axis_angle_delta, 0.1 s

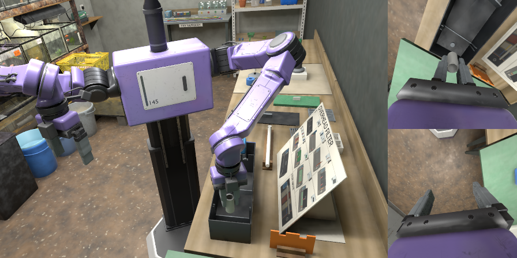R 400 -310 379, 0 0 -100, 64 76 0, 94. L 495 81 157, 0 0 -100, 13 99 0, 26. Base. Camera 1058 -119 791, -83 17 -53, 26 96 -10

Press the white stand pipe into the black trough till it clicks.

right position: 0.0 0.0 0.0
left position: 0.0 -0.1 -1.2; rotation: 0.82 -0.57 0.00 1.0; gripper: 1.6
base: 0.0 0.0 0.0
